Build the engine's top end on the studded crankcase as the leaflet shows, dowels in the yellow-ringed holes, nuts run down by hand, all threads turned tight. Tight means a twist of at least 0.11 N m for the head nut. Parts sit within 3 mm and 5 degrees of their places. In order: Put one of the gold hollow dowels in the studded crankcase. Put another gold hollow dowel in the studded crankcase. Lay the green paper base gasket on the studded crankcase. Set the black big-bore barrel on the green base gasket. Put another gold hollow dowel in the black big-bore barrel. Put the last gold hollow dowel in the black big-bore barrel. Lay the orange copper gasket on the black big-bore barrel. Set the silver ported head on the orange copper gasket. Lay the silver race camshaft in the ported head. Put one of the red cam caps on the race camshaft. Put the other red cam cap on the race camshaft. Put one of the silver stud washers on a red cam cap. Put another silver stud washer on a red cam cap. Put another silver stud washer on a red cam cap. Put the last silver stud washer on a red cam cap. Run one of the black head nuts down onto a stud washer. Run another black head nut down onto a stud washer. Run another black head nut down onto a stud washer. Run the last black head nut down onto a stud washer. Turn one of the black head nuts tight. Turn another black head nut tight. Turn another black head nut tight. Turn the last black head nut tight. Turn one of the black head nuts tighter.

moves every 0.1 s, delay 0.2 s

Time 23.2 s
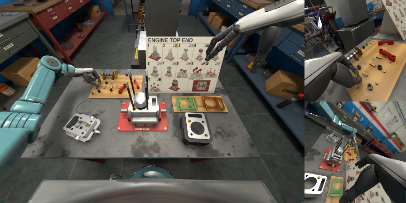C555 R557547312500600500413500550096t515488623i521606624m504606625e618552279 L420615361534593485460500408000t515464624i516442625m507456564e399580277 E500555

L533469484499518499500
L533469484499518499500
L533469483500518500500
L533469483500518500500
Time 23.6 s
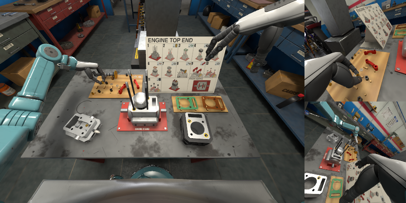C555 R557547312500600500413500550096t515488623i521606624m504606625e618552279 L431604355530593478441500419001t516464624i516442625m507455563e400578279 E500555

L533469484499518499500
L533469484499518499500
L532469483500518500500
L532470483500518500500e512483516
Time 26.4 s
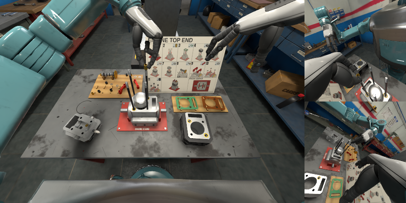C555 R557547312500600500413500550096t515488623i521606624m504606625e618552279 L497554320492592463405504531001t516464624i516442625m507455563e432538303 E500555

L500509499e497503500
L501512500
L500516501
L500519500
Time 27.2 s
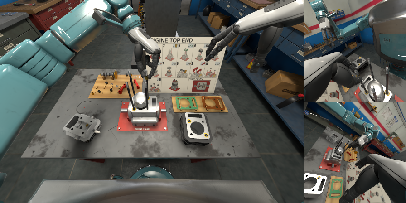C555 R557547312500600500413500550096t515488623i521606624m504606625e618553279 L497568320493593463405505531001t516464624i516442625m507455563e429546302 E500555

L500536500e496516498
L500536500e497517497
L500534500e499517497
L499529500e500514498
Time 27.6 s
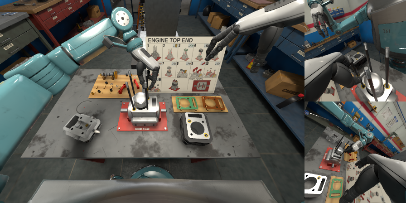C555 R557547312500600500413500550096t515488623i521606624m504606625e618552279 L497583320493593463405505531001t516464624i516442625m507455563e428553301 E500555

L500521500
L500514500
L500508501
L499503502
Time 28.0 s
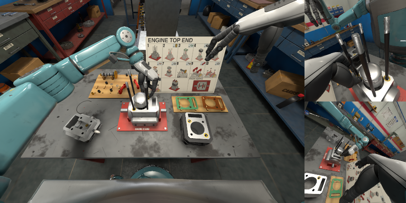C555 R557547312500600500413500550096t515488623i521606624m504606625e618552279 L497593320493593463405505531001t516464624i516442625m507455563e428557300 E500555

L499501501
L498501499
L499501498
L500500498
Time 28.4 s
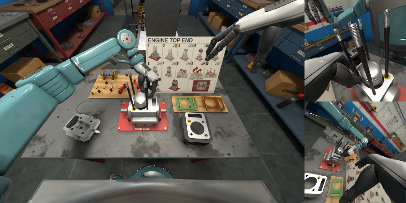C555 R557547312500600500413500550096t515488623i521606624m504606625e618552279 L497594320493593463405505531001t516464624i516441625m507455563e428559300 E500555

L502500498
L503500499
L502500501
L501501502
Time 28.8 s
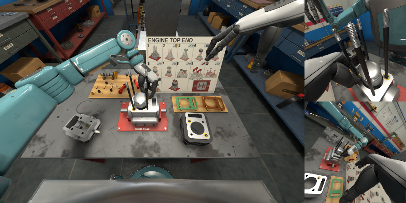C555 R557547312500600500413500550096t515488623i521606624m504606625e618552279 L497594320493593463405505531001t516464624i516442625m507455562e428559300 E500555

L500501501
L499501500
L499500500
hold
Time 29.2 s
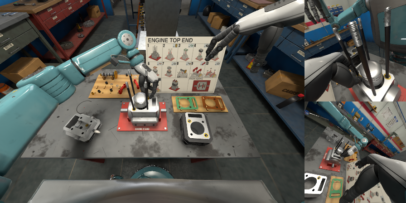C555 R557547312500600500413500550096t515488623i521606624m504606625e618552279 L497595320493593463405505531001t516464624i516442625m507455562e428559300 E500555

hold
Lt500497499i501503499
Lt500501500i500501500
Li500499500
Lt500502500i499498500
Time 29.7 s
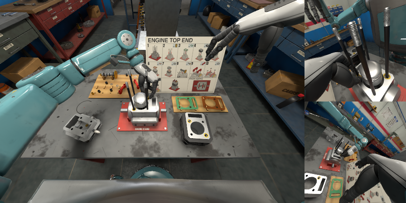C555 R557547312500600500413500550096t515488623i521606624m504606625e618552279 L497595320493593463405505531001t516464624i516441625m507455562e428559300 E500555

Lt500502500i500497500
Lt500503500i500497500
Lt500503500m500500502
Lt500503500i500498500m500501505
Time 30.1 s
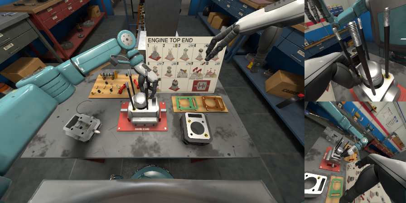C555 R557547312500600500413500550096t515488623i521606624m504606625e618552279 L497594320493593463405505531006t516467624i516438625m507455562e428559300 E500555

Li499498500m500503506
Lt499502500m500501504
Lm500500502
Lm500500502
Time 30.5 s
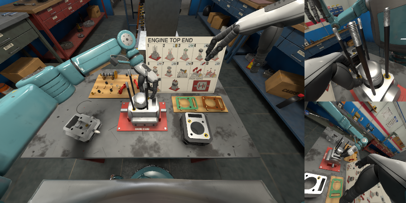C555 R557547312500600500413500550096t515488623i521606624m504606625e618552279 L497594320493593463405505531009t515470624i515435625m507457568e428559300 E500555

hold
Lm500500502
Lm500500502
hold
Lm499500502
Lm499500502
Lm500500502
L500493501t500501500i500499500m500500502
L501480504m500499502
L501466505499500500500
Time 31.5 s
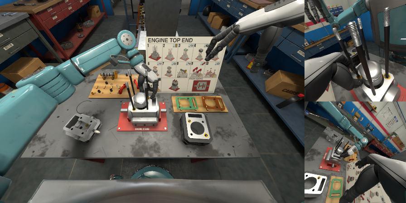C555 R557547312500600500413500550096t515488623i521606624m504606625e618552279 L497594320493593463405505531009t515471624i515435625m506457572e428559300 E500555

L501456503
L500450502e505471505
L500447501e506468505
L500446501e508469503
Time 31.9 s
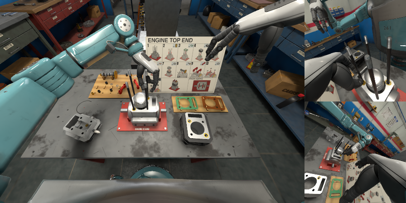C555 R557547312500600500413500550096t515488623i521606624m504606625e618552279 L497581322493592462405505530011t515472624i515434625m506457574e430553302 E500555

L500447502e511469502
L489460504504500499500
L469484508510500498500
L453503511514501496500
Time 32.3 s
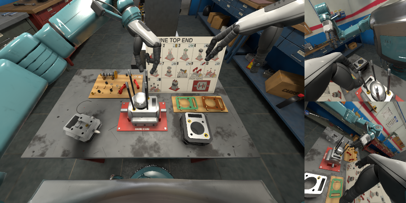C555 R557547312500600500413500550096t515488623i521606624m504606625e618552279 L497558323493592462405505531011t515472624i515434625m506456574e433539303 E500555

L450513512515501495500
L453520511514500496500e455513485
L457528510513500497500e458515482
L459533510513500497500
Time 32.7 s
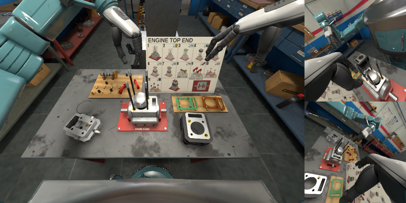C555 R557547312500600500413500550096t515488623i521606624m504606625e618553278 L481556327498598480405504532011t515472624i515434625m506456574e418539299 E500555

L460535510512500496500
L461535509512501496500
L461535509512501497500
L460534509512500497500
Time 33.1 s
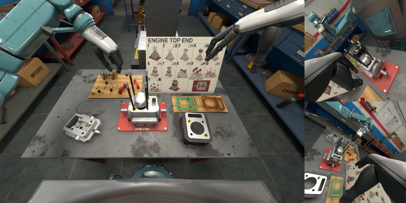C555 R557547312500600500413500550096t515488623i521606624m504606625e618553278 L460572333504600502406503533011t515472624i515434625m506456574e397550288 E500555

L460535510512500497500
L461535510513500497500e477511473
L461535509513500496500
L460535509512500496500
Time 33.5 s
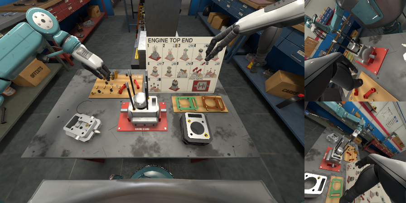C555 R557547312500600500413500550096t515488623i521606624m504606625e618553279 L443587338509598520406502534011t515472624i515434625m506456574e387556277 E500555

L460535510512500497500
L461535510513500497500
L461535509513500497500
L465532508511500497500
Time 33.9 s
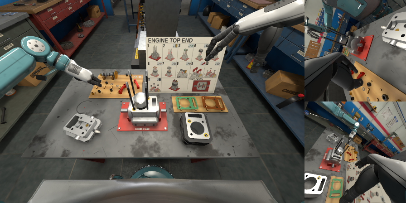C555 R557547312500600500413500550096t515488623i521606624m504606625e618553279 L428600342514592536406501534011t515472624i515434625m506456574e382560269 E500555

L471526507509500497500
L481517505506500499500
L492508502503500500500
hold
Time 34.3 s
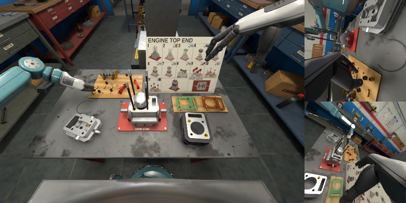C555 R557547312500600500413500550096t515488623i521606624m504606625e618553278 L412615346519584551406500534011t515472624i515434625m506456574e380566264 E500555

L500500500
hold
hold
L499506499
L498513499
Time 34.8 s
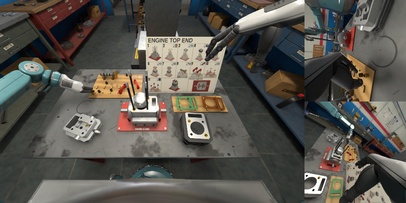C555 R557547312500600500413500550096t515488623i521606624m504606625e618553279 L411616347519583552406500534011t515472624i515434625m506456574e380566263 E500555

L498516499
L499513499e501502500
L500507500e500500500
L500502500e499499500
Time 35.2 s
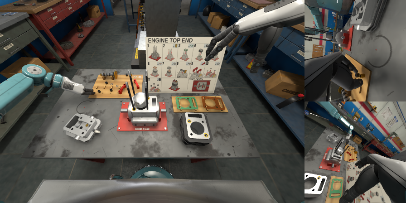C555 R557547312500600500413500550096t515488623i521606624m504606625e618553279 L411621346519583552406500534011t515472624i515434625m506456574e381568264 E500555

hold
hold
hold
Lt500496500i500504500
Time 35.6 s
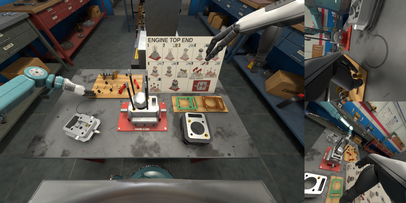C555 R557547312500600500413500550096t515488623i521606624m504606625e618552279 L411622346519583552406500534011t515472624i515434625m506456574e381568263 E500555

hold
Li500504500
Lt500497500i500505500
Lt500497500
Li501505500
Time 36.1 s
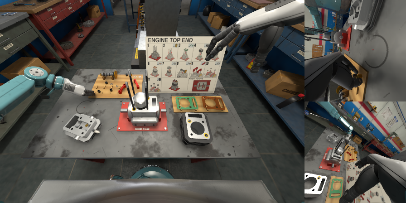C555 R557547312500600500413500550096t515488623i521606624m504606625e618552279 L411622346519583552406500534006t515468624i515438625m506456574e381568263 E500555

Lt500497500i501505500
Lt500497500i501505500
Lt500499500i500502499
Lt501495498i501505497m500500498
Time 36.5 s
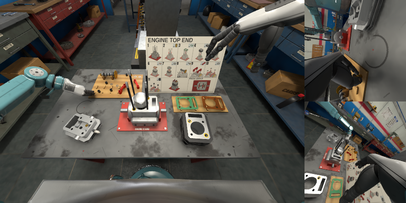C555 R557547312500600500413500550096t515488623i521606624m504606625e618552279 L411622346519583552406500534001t515466624i516442626m506456574e381568263 E500555

Lt501491498i501509497m500500497
Lt500496499i500504499
Lm500500497
Lm500500497
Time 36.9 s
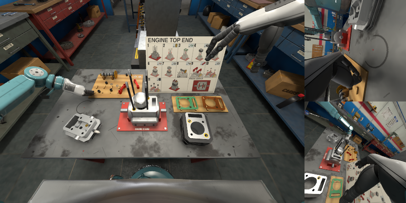C555 R557547312500600500413500550096t515488623i521606624m504606625e618552279 L411622346519583552406500534000t516461623i517449624m506456572e381568263 E500555

Lt499501501i499497502m500500503
Lt500498501i500500502
Li500501501
Lt500507500i499492499
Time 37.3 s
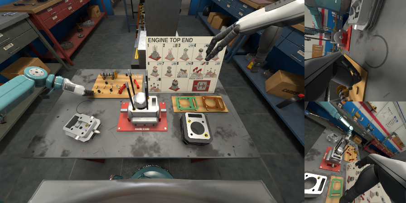C555 R557547312500600500413500550096t515488623i521606624m504606625e618552279 L411622346519583552406500534000t515462624i517448624m506456570e381568263 E500555

Lt500515500i499485500
Lt500517499i499484499
Lt500509500i499491500
Lt500501500
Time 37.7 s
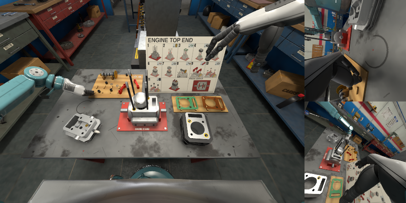C555 R557547312500600500413500550096t515488623i521606624m504606625e618552279 L411622346519583552406500534007t515470624i516438625m506456574e381568263 E500555

hold
Li500501500
hold
Lt500499500
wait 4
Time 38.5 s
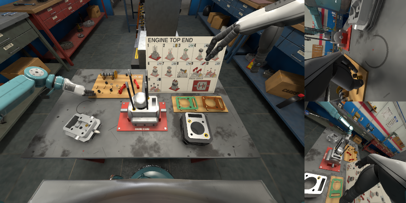C555 R557547312500600500413500550096t515488623i521606624m504606625e618552279 L411622346519583552406500534013t515473624i515433625m506456574e381568263 E500555

hold
L500501502t500498500i500501500
L499502503t500494499i500505499m500500499
L500501503t500499500i500501500m500501500
L500500501t500495499i500505499m500500499
Lt500502501i500499501m500500501
Lt500502500
